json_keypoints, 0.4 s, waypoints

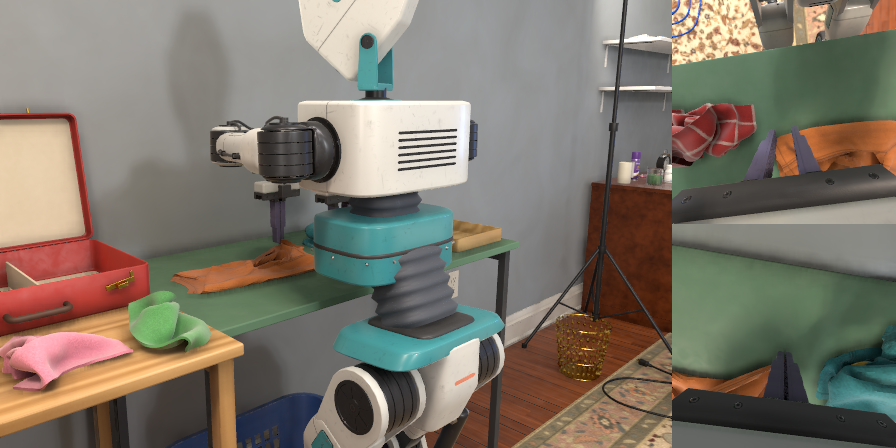R 579 -132 36, 0 0 -100, 1 -100 0, 3. L 326 -140 58, 1 -1 -100, -1 100 -1, 28. Base. Camera -755 853 421, 73 -66 -20, -67 -74 0
{"right": {"points": [578.9, -131.4, 156.2, 578.8, -120.3, 36.2, 579.1, -143.0, 36.2]}, "left": {"points": [325.0, -139.4, 177.6, 325.4, -115.9, 57.5, 325.9, -164.1, 57.7]}, "base": [0.0, 0.0, 0.000]}

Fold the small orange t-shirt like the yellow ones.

{"right": {"points": [579.2, -131.5, 156.0, 579.1, -121.3, 36.0, 579.3, -142.2, 36.0]}, "left": {"points": [338.6, -132.9, 217.7, 338.7, -95.3, 97.5, 339.4, -171.6, 97.9]}}
